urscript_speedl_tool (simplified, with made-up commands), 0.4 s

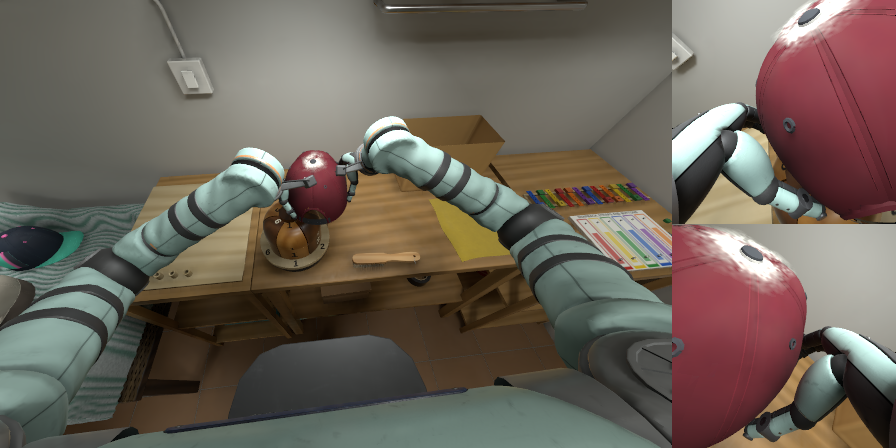R 23 401 410, -19 98 -5, -24 0 97, 81, tips 13 -7 102, 18 90 104, 3 90 105. L -114 409 364, 19 98 7, 37 0 -93, 81, tips 14 10 102, 18 -87 104, 3 -89 106. Base. Head -6 51. Camera 1428, 1 81 58, 100 -1 0

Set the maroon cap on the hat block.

right: speedl(in_tool([0.130, 0.005, 0.032, 0.00, 0.00, 0.00]), a=5)
right: rq_move(0)
right: set_thumb([0.008, -0.001, -0.001])
right: set_index([0.000, 0.000, 0.000])
right: set_middle([0.000, 0.000, 0.000])
left: speedl(in_tool([-0.127, -0.021, -0.019, 0.00, 0.00, 0.00]), a=5)
left: rq_move(35)
left: set_thumb([0.003, -0.004, 0.001])
left: set_index([-0.001, 0.009, 0.003])
left: set_middle([0.000, 0.000, 0.000])
set_base([0.000, 0.000, 0.000])
set_head([0.00, 0.00])
